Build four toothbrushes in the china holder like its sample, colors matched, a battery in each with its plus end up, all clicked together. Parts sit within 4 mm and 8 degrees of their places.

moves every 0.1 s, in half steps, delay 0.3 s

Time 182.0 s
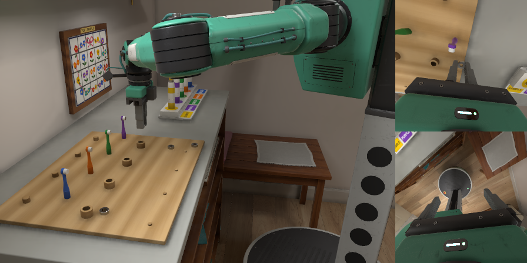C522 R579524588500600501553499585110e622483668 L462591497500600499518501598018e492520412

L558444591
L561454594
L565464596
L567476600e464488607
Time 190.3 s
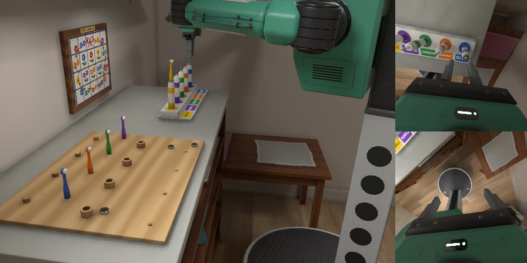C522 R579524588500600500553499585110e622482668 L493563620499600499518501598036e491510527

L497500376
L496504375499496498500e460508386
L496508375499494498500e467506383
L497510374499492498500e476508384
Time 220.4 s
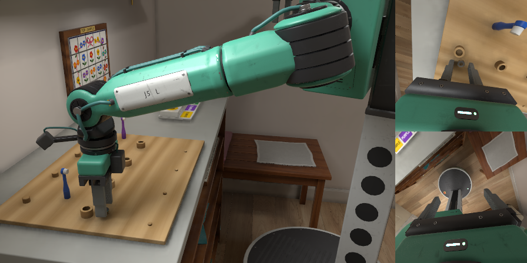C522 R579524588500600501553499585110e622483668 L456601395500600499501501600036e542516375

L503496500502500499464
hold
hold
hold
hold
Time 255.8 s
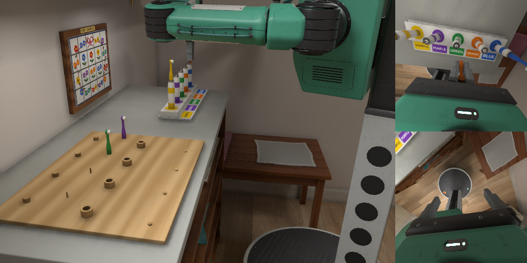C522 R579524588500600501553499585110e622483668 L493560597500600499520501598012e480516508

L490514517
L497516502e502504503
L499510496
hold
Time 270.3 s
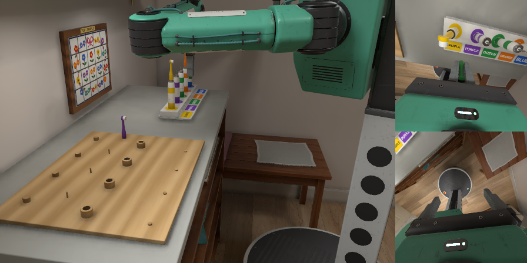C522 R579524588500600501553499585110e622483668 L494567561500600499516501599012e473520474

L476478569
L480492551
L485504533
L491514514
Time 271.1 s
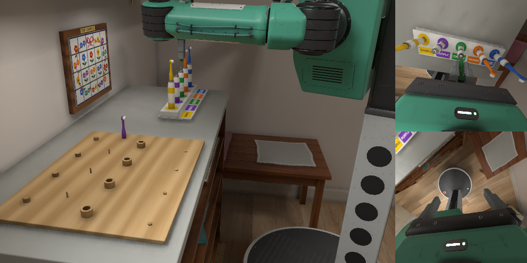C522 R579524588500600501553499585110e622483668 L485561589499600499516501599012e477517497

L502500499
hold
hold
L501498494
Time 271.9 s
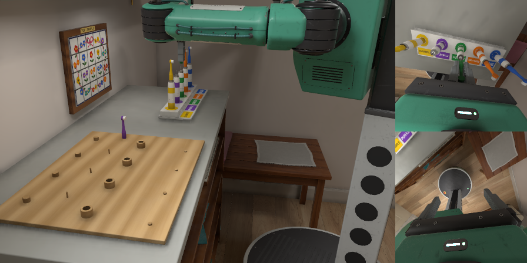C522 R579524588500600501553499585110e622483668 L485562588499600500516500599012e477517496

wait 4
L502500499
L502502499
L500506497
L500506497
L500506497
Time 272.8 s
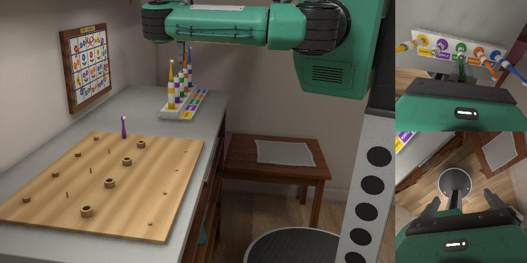C522 R579524588500600501553499585110e622483668 L485563588499600500516500599012e477518496

L500506497
L500506497
L502506499
L503504498
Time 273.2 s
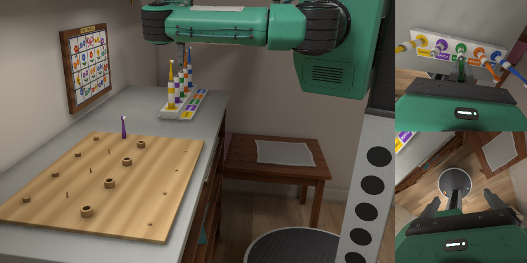C522 R579524588500600501553499585110e622483668 L485564588499600500516500599012e477519496

L503502498
L500500497
hold
hold
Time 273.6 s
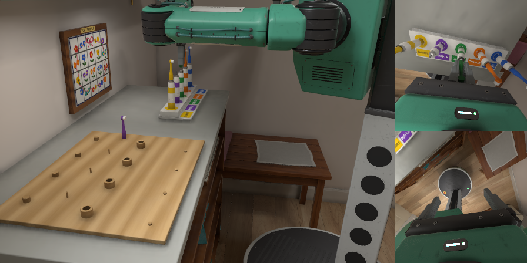C522 R579524588500600501553499585110e622483668 L485566588499600500516500599012e477519496

L502504499
L502510499
L500514497
L500516497
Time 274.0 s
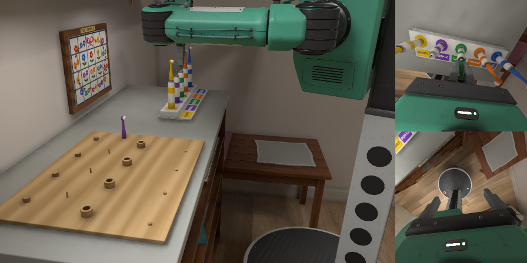C522 R579524588500600501553499585110e622483668 L485566588499600500516500599012e477519496

L500516497
L500518497
L500522497
L500526497
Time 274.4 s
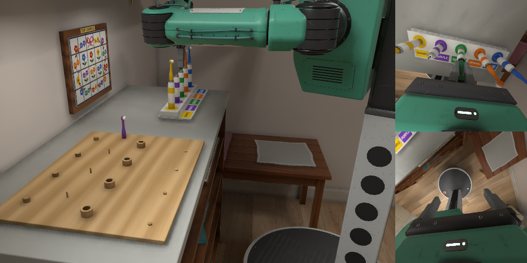C522 R579524588500600501553499585110e622483668 L485568588499600500516500599012e477521496

L500526497
L500528497
L500530497
L499528498
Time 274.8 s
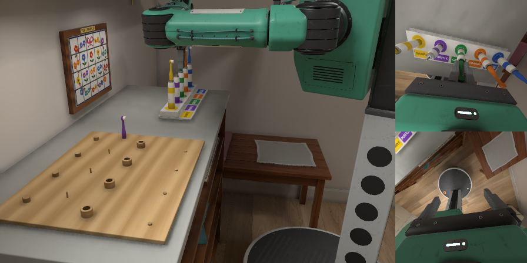C522 R579524588500600501553499585110e622483668 L485569588499600500516500599012e477522496

L499518498e501502504
L500508497
L500498497
L502490496
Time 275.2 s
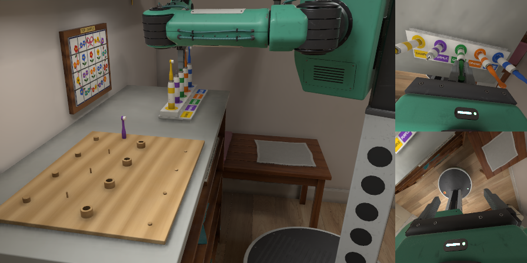C522 R579524588500600501553499585110e621484668 L485569588499600500516500599012e477521496

L502490496
hold
hold
L502496499
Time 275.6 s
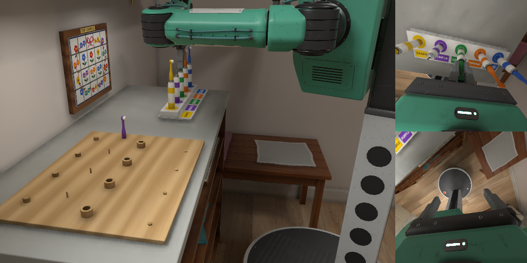C522 R579524588500600501553499585110e622483668 L485568588500600499516501599012e477520496

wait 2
L500502497
L500506497
hold
L502500499500500500519
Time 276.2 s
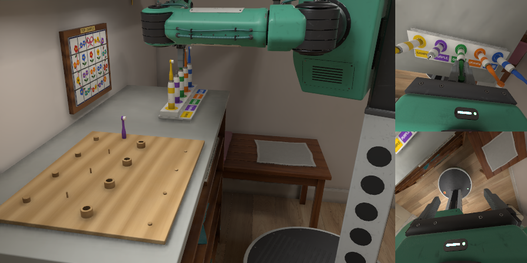C522 R579524588500600501553499585110e622483668 L485568588499600500516501599012e477520496

hold
hold
L502498496
hold
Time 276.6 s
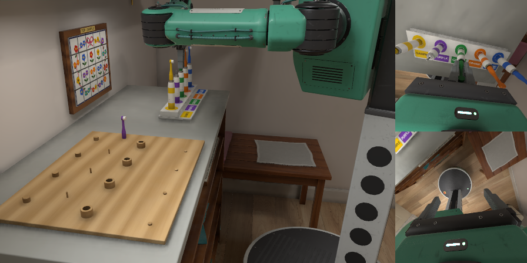C522 R579524588500600501553499585110e622483668 L485569588500600500516501599022e477521496

hold
hold
L502494499
L508490497
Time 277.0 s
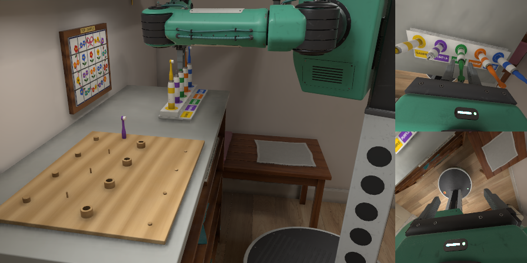C522 R579524588500600501553499585110e622483668 L485569588499600500516501599031e477521496

L523490491
L539492482
L545496460
L542498435
L528502408e487502423
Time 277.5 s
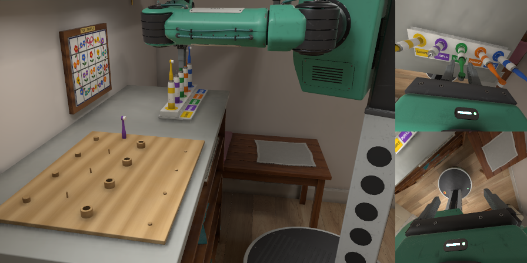C522 R579524588500600501553499585110e622483668 L488567587499600500516501599031e476520495

L511504389e487498401
L494504379
L481506378
L469506382
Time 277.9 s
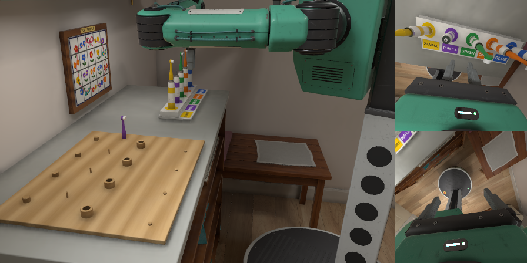C522 R579524588500600500553499585110e622483668 L496568572499600500516500599031e474521478

L460506383497502500500
L452506386
L446506391500502500500e532496383
L438506397500502500500e536492393
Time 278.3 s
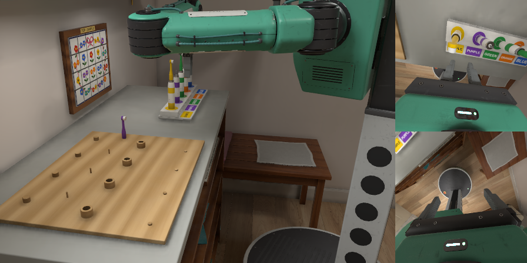C522 R579524588500600501553499585110e622483668 L491569546500600500516500599031e475522451

L431506402e538494409
L428508407
L424510409
L422512413
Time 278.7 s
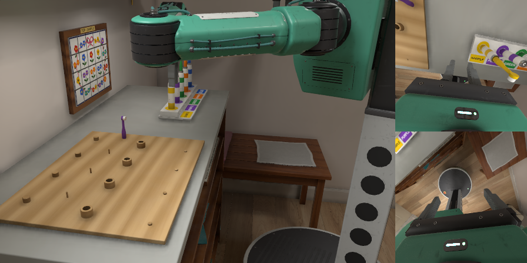C522 R579524588500600501553499585110e622484668 L478571522500600500518500598031e483521427

L423512417
L430516427e524498465
L441518442e515494479
L455522458
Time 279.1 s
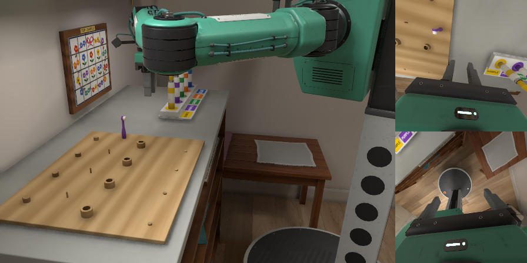C522 R579524588500600501553499585110e622484668 L460573502500600500518500598031e491522413

L472526471
L485522486
L496518495
L503510500
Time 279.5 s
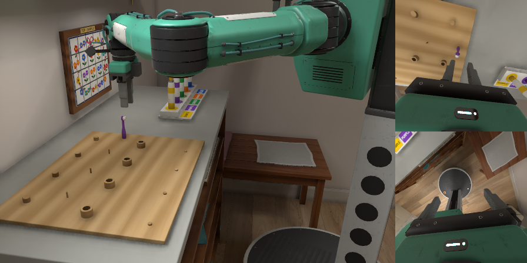C522 R579524588500600501553499585110e622483668 L448579490500600499518501598031e494522409

L504502502
hold
hold
hold
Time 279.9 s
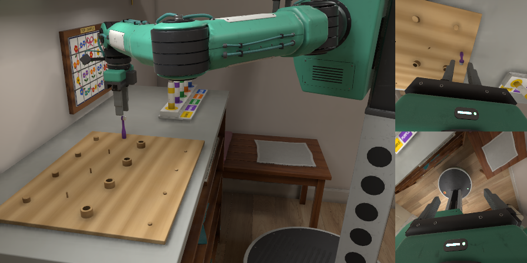C522 R579524588500600501553499585110e622483668 L447582489500600499518501598031e494522409

hold
L504496502
L505496504
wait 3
L503508500
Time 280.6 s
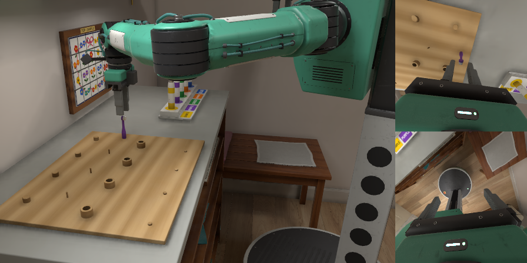C522 R579524588500600501553499585110e622483668 L447582490500600499518501598031e494522409

L502522499
L502540499
L502552499
L503556500
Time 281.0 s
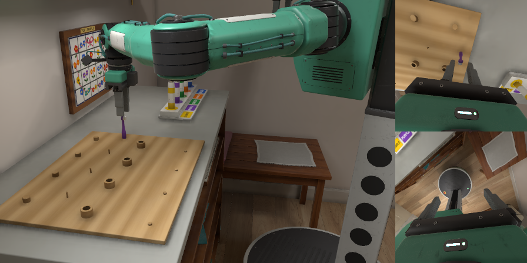C522 R579524588500600501553499585110e622483668 L447585490500600499518501598031e494523410

L501550502
L503536500
L503522500
L503510500
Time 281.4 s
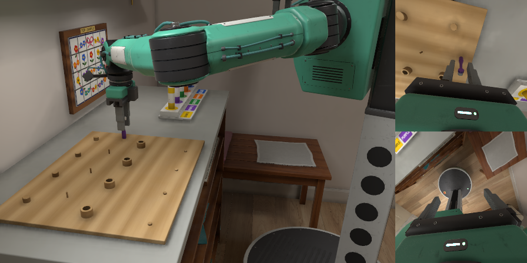C522 R579524588500600501553499585110e622483668 L447597490500600499518501598031e493526411

hold
hold
L503496500500500500469
hold
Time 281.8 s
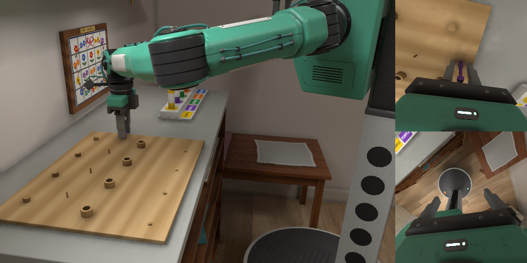C522 R579524588500600501553499585110e622483668 L447600490500600499518501598031e493527411

hold
hold
hold
hold
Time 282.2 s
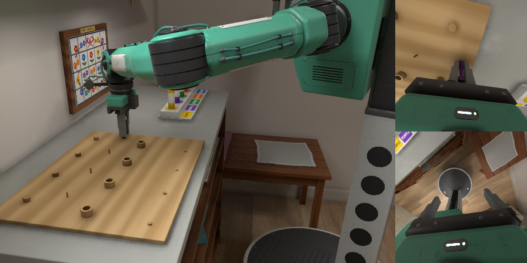C522 R579524588500600501553499585110e622483668 L447600489500600499518501598012e493527411

L503486500
L503474500
L504468502
L506468505
L516466515
L528464532
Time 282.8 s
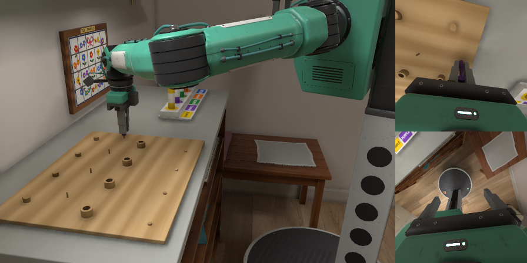C522 R579524588500600501553499585110e622483668 L447596490500600499518501598012e494526410

L544456547e484490522
L555448559e480488527
L566446568e474490539
L575446574
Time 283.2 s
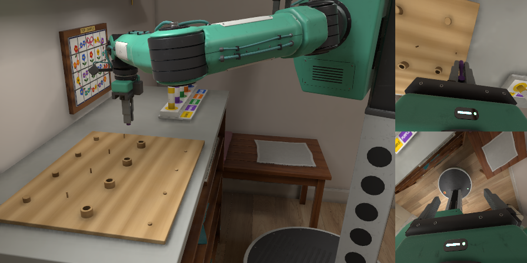C522 R579524588500600501553499585110e622483668 L453588496500600499518501598012e492525412

L581452577500498500500
L582458579
L583466581500498500500
L583470584500496500500e463494579
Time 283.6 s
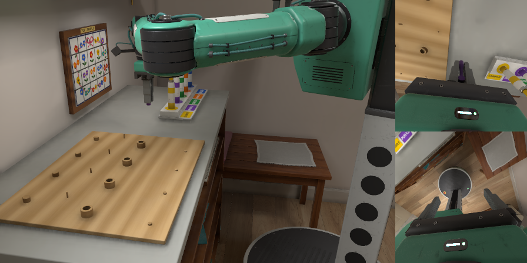C522 R579524588500600501553499585110e622483668 L468577512499600499517501599012e486523421

L576470588502496499500e464490590
L565470594e466492603
L541468598499498498500e470490613
L518464600
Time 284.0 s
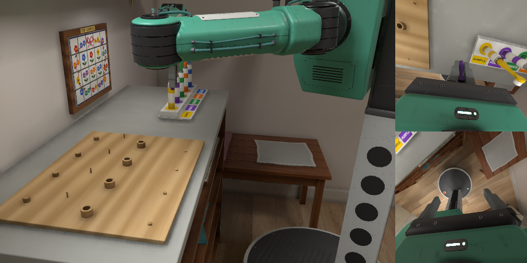C522 R579524588500600501553499585110e621483668 L485570531499600499515501599012e478521439

L496462597
L480464591503500500500
L471472575
L470482561
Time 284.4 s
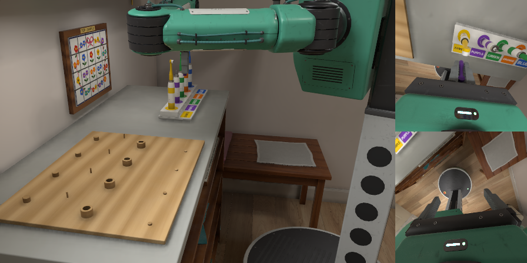C522 R579524588500600501553499585110e621483668 L490563553500600498514502599012e473519463

L474496543
L481508528
L489516513
L497516502
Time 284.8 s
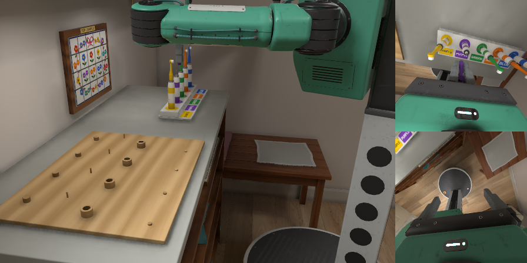C522 R579524588500600501553499585110e622483668 L484559567500600499514501599012e473517476

L500510497
hold
L503498498
hold
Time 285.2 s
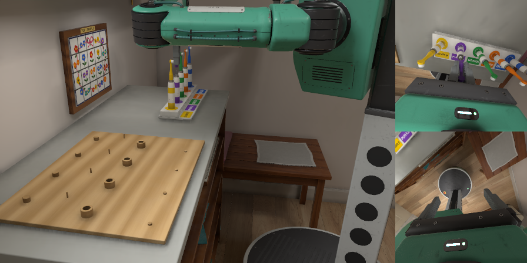C522 R579524588500600501553499585110e622483668 L482562569500600499514501599012e473519477

hold
hold
L500498497
hold
L500500497
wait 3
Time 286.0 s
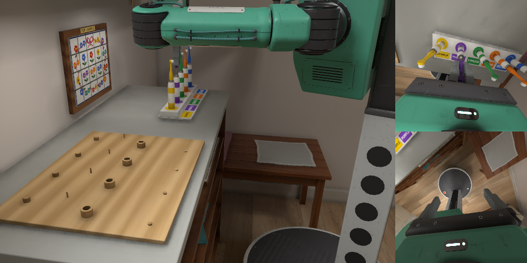C522 R579524588500600501553499585110e622483668 L482562569500600499514501599012e473519477

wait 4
L500502497
L500504497
L502506499
L502508499
L502508499
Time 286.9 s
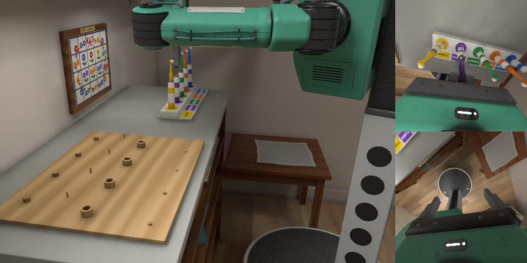C522 R579524588500600501553499585110e622483668 L482563569500600499514501599012e473519477

L502506499e500500500
L502506499e500498500
hold
L502502496
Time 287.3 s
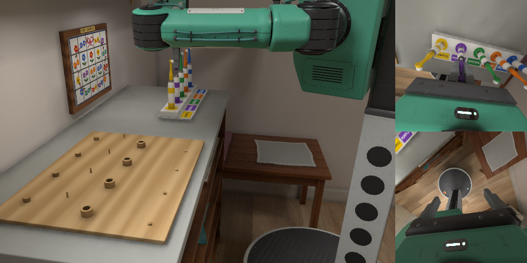C522 R579524588500600501553499585110e622483668 L482565569500600499514501599012e473520477

hold
hold
hold
L502504499
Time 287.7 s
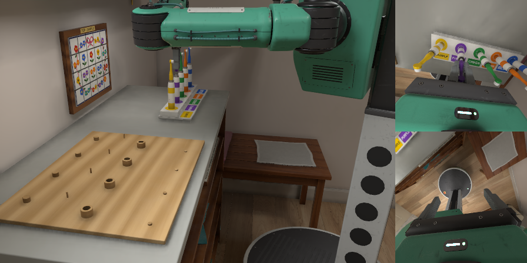C522 R579524588500600501553499585110e622483668 L482566569500600499514501599012e473519477

L502510499
L502514499
L500518497
L500520497
L502518499
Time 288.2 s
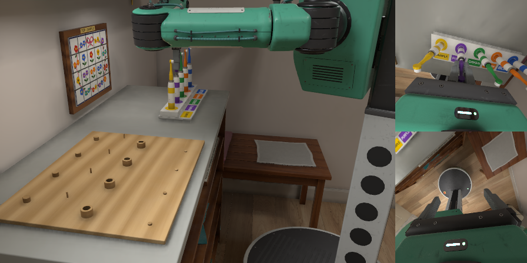C522 R579524588500600501553499585110e622483668 L482566569500600500514500599012e473520477

L502524499
L500528497
L500532497
L500536497
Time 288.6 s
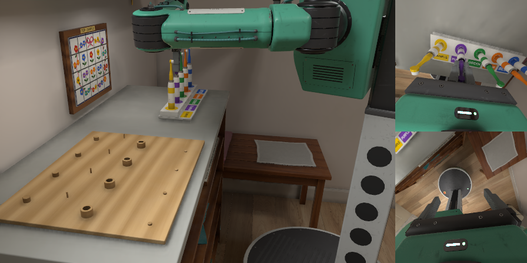C522 R579524588500600501553499585110e621483668 L482568569499600500514500599012e473521477

L500530497
L500528497
L500518497
L500508497
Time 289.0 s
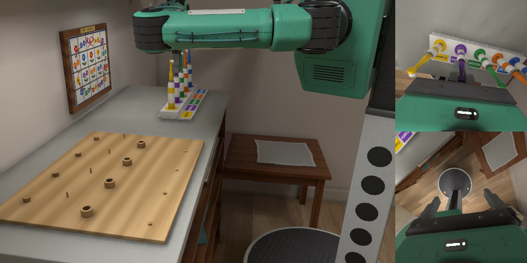C522 R579524588500600501553499585110e621483668 L482569569499600500514500599012e473522477

L500498497
L502490496
hold
L503492498
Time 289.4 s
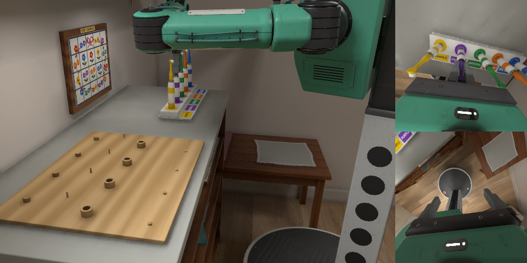C522 R579524588500600501553499585110e622483668 L482569569500600499514501599012e473522477

hold
hold
L502498499
hold
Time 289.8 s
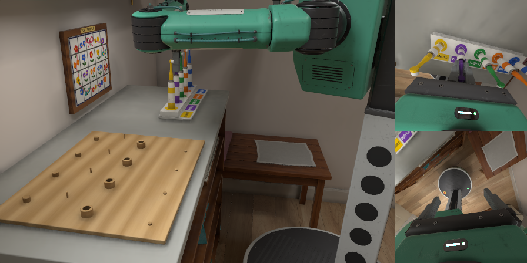C522 R579524588500600501553499585110e622483668 L482568569500600499514501599012e473521477

hold
L502502499
L502506499
hold
L502500499500500500519
hold
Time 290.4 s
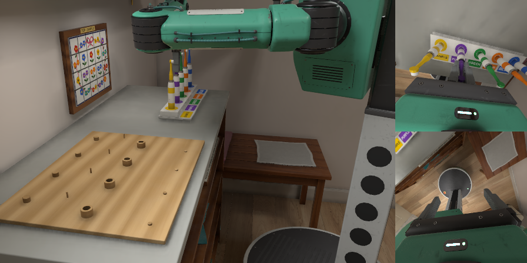C522 R579524588500600501553499585110e622483668 L482569569500600499514501599012e473522477

hold
hold
hold
hold
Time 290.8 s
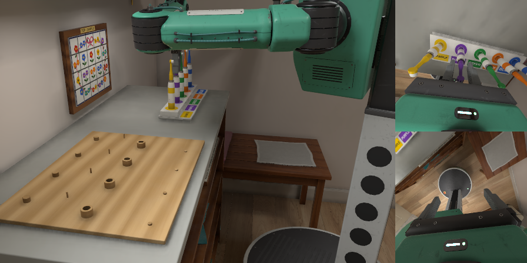C522 R579524588500600501553499585110e622483668 L482569569500600499514501599031e473522477

L503488498
L503476498
L508458497
Re498506501 L514442495e501468504
L527434493
L545436490500500500540
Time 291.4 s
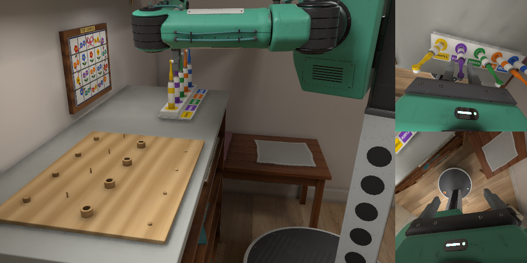C522 R579524588500600501553499585110e622483668 L482564568500600499514501599031e473520477

L559448489500500500540
L567462486500500500540
L562476487500500500540
L553488489500500500538
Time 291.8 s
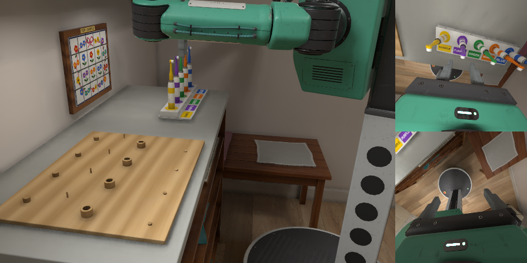C522 R579524588500600501553499585110e621483668 L491551567500600500513500599063e474513477

L539494492
L525496494
L514498495
hold
